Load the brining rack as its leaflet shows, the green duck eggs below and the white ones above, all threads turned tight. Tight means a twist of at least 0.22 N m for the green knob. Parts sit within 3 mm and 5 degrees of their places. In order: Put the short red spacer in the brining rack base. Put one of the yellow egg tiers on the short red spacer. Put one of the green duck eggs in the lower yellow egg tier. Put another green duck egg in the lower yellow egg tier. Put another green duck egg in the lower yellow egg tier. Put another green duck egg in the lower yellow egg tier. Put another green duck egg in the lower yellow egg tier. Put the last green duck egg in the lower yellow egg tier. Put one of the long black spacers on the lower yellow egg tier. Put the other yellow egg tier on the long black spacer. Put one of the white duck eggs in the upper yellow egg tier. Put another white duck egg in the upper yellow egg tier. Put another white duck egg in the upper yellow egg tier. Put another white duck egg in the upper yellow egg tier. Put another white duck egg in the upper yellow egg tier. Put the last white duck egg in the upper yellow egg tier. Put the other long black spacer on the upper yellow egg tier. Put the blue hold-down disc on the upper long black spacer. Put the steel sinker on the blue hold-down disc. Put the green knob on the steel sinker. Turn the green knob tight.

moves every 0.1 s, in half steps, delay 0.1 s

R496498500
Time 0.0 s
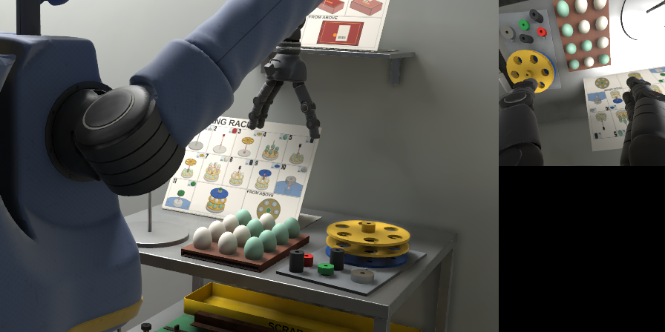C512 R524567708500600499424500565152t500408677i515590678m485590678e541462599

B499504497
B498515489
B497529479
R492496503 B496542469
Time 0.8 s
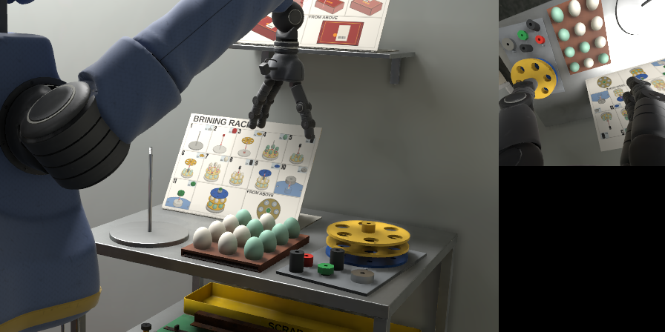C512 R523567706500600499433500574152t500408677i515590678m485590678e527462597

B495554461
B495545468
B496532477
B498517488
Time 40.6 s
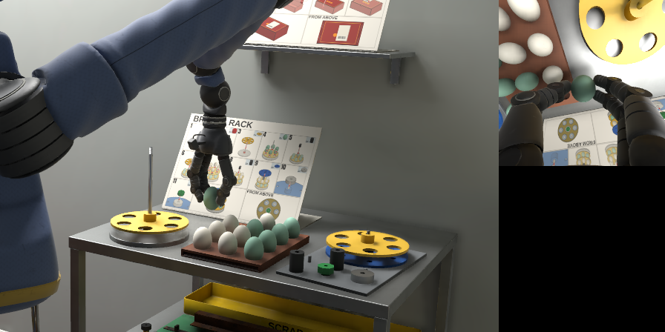C512 R479614716501600500426501568037t500470677i515529678m485530678e510481620

R412492494500462502500e467482522
R418496494500466502500
R440496495500476500500
R460498497500488500500
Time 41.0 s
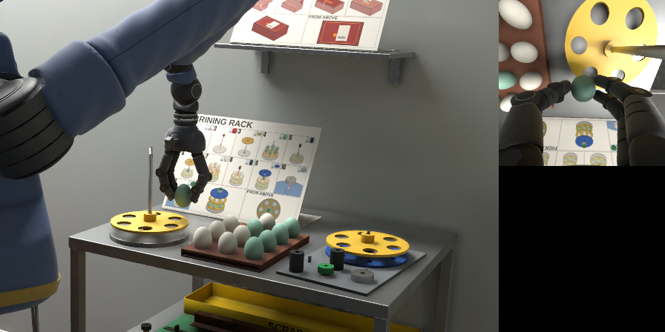C512 R462613714500600500411500546037t500470677i515529678m485530678e504477624

R480498500
hold
hold
R498518500500500502500
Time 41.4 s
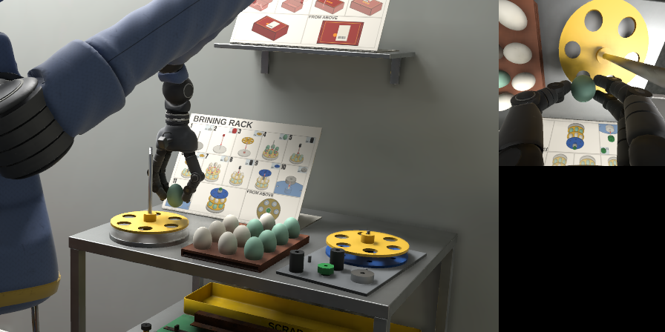C512 R458613714500600500410500543037t500470677i515529678m485530678e502476626

R496538502
R498544502e504528521
R498536502
R496524500
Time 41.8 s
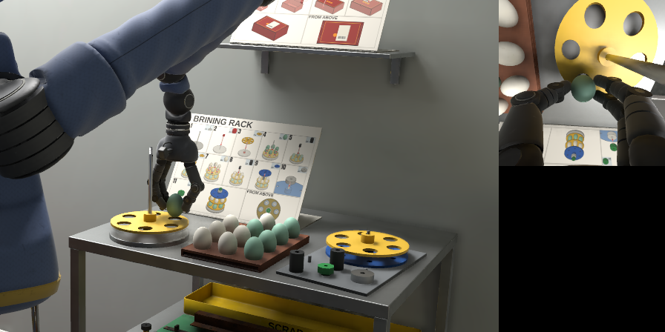C512 R458621715500600500410500543037t500470677i515529678m485530678e503481628

R496514500
R498504500
hold
R496498502500494500500
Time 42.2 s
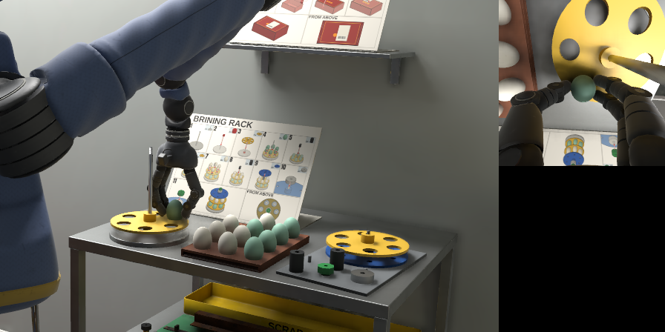C512 R458624715499600500410500543037t500470677i515529678m485530678e504483630

R495498505500488500500
R493498507500486498500
R493498507500488498500t500505498i500497499m500496499
Rt500502500i500499500m500499500
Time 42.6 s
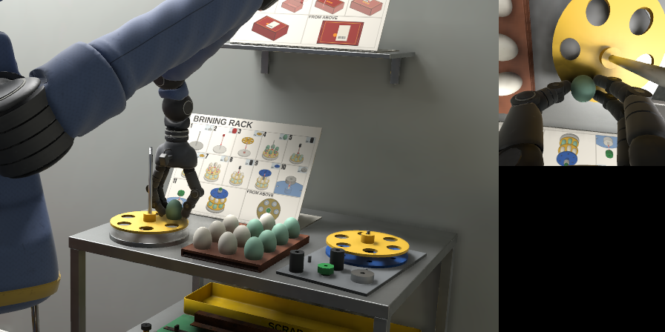C512 R458624716500600500407500536037t500470677i515529678m485530678e503482630

R498498502500498500500t500499500i500501500m500501500
Rt500498500i500502500m500502500
Rt500497500i500504500m500504500
Rt500496500i500505500m500505500
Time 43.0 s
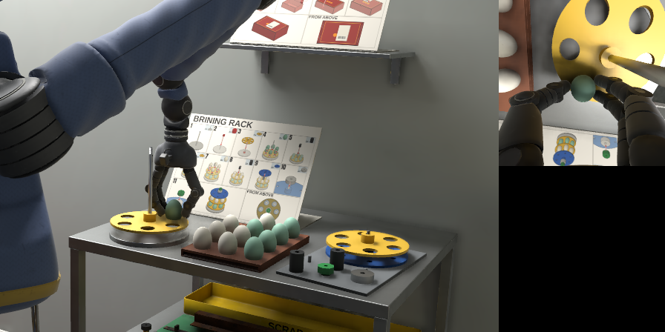C512 R457624716500600500406500534040t500469677i515530678m485531678e502482631

Ri500503500m500503500
Rt500497500i500502500m500501500
hold
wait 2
R498484500
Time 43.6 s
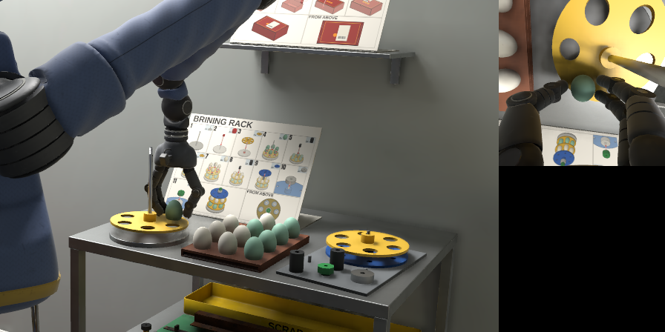C512 R457624716500600500406500534049t500464677i515535678m485535678e502482631

R500466500500498500500
R506446497500492500500
R519434492498486500500e494456469
R548436486498478500500e499452456
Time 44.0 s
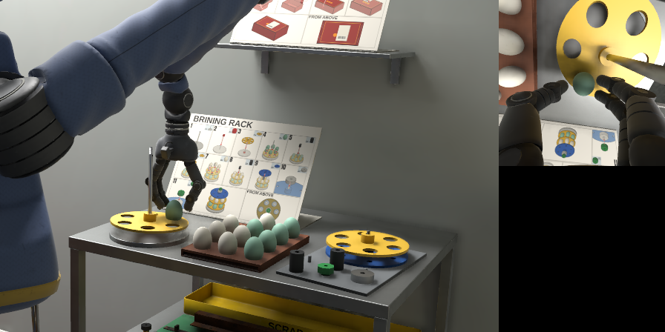C512 R458618716500600500405500532049t500464677i515535678m485535678e502479628

R573446476500472500500e513458445
R584464458500468500500e526468437
R580482439500468500500e532476433
R573498426500468500500e534482430
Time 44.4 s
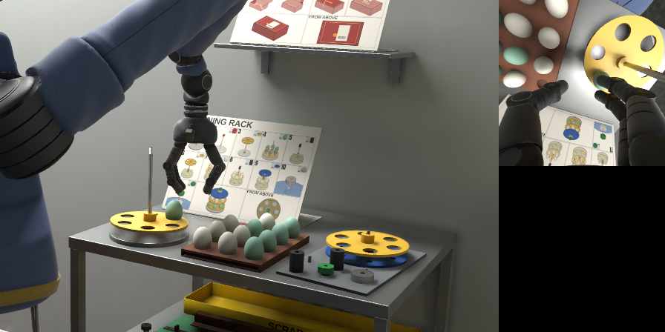C512 R472607710500600500401500514049t500464677i515535678m485535678e504469617

R568506417500468498500
R563510413498468498500
R559512410498468500500
R557516410498468500500e531492427
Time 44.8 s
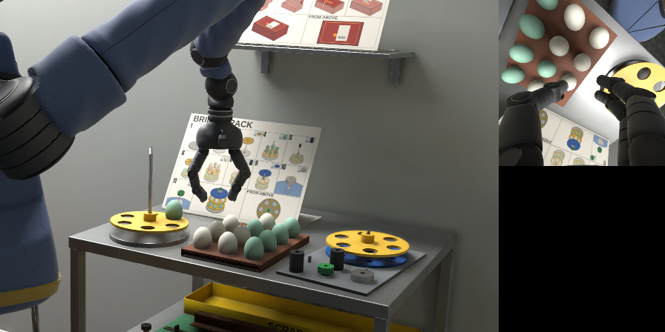C512 R487608693500600500401500490049t500464677i515535678m485535678e511465600

R555518408498468498500e531496425
R551516409500468498500e550522417
R551518411500468500500e567548407
R548518419498472500500e562554415
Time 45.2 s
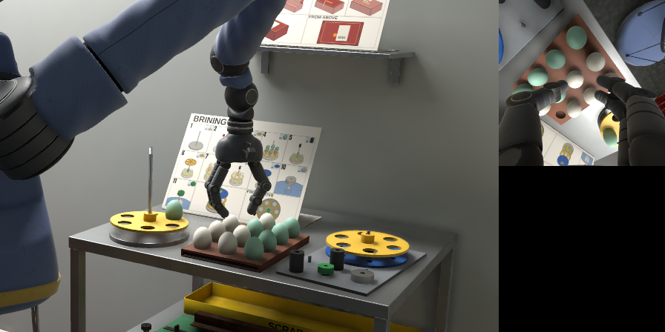C512 R499612674500600500406500466049t500464677i515535678m485535678e520465583

R538516432498476500500e542538432
R522508454498486498500e525524455
R511502473e519520472
R503500488
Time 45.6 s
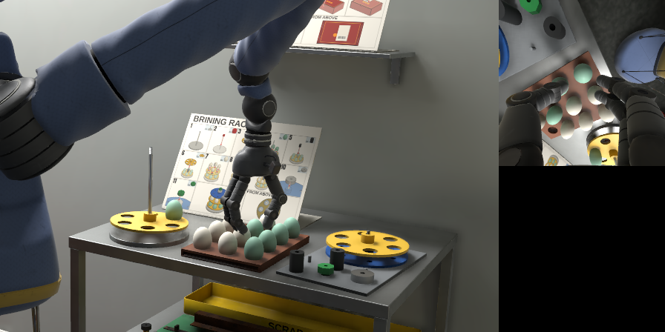C512 R508615659500600500413500451049t500464677i515535678m485535678e529473567

hold
hold
hold
R500512502
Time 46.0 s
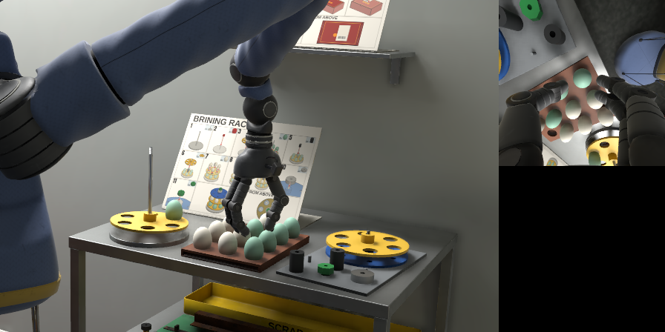C512 R509616658500600500413500451049t500464677i515535678m485535678e530475565

R500530502
R500548502
R500556502t500505500i500496500m500496500e527552513
R498546500t500506500i500495500m500495500e528552505
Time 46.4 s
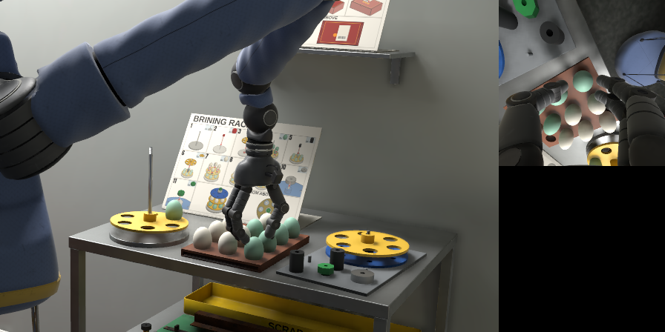C512 R509622658500600500413500451049t500464677i515535678m485535678e532479568

R498528500i500495500m500495500e518534502
R496510500t500506500i500495500m500499500e508514501
R496502500500500500500t500506500i500499500e502504500
Rt500501500m500498500e502504498
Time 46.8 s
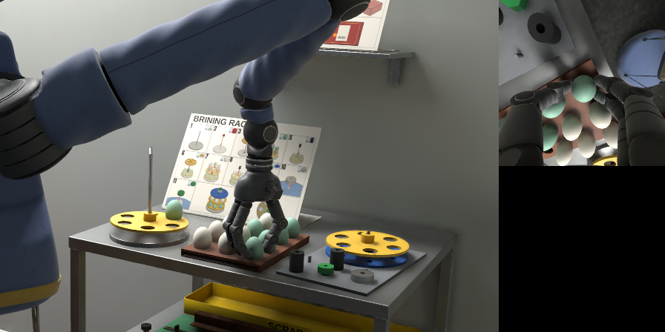C512 R509629658500600500413500451039t500470677i515530678m485532678e536485569

Rt500504498i500497499m500496499
R498496500t500506498i500495499m500494499
R498484502
R498466502t500506498i500495499
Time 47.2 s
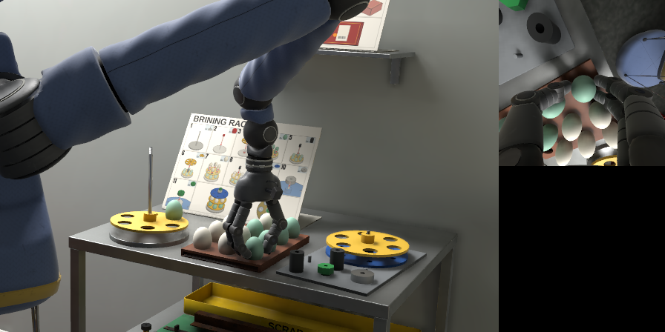C512 R509629658500600500413500451038t500471677i515530678m485532678e536485569

R496440502500502500500
R490424503500504500500e483460476
R468426514500514500500e478462495
R442440529500524500500e479470522
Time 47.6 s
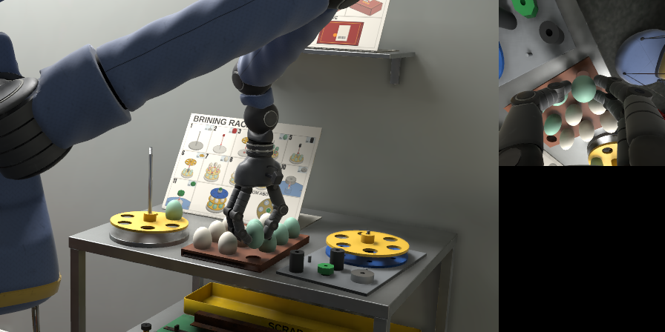C512 R509619658500600500412500452037t500471676i515530678m485531678e533479565

R419456541500530500500e478480546
R404468547500532500500e477486562
R395476550500534502500e478494570
R395480550500534502500e475496574
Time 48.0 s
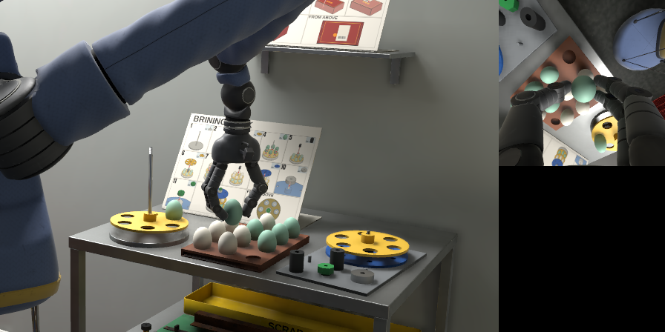C512 R494609666500600500404500471037t500471676i515530678m485531678e528473574

R395484550500534502500e473500577
R393488550500534502500e471502579
R393490552500534502500
R395492550500534500500
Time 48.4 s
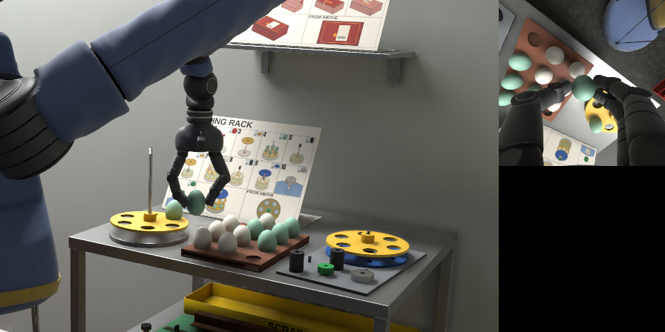C512 R472606676500600500400500496037t500471676i515529678m485531678e521472591

R395494550500534500500e464510582
R393498550502534502500e458510582
R393504550502534502500
R397510550502532500500
